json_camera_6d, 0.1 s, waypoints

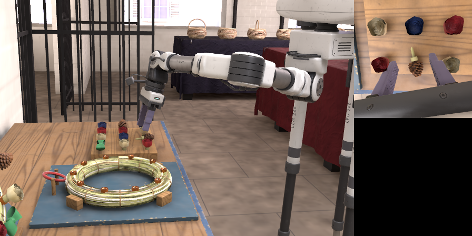R -115 23 1441, -29 95 15, -35 -25 90, 56. Base. Camera 482, 2 -97 -26
{"arm": {"position": [-0.115, 0.023, 1.441], "rotation": [-0.892, -0.207, -0.403, -0.349, -0.252, 0.902], "gripper": 0.056}, "base": [0.000, 0.000, 0.000]}

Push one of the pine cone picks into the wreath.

{"arm": {"position": [-0.112, 0.024, 1.441], "rotation": [-0.864, -0.285, -0.414, -0.349, -0.252, 0.902], "gripper": 0.058}, "base": [0.000, 0.000, 0.000]}
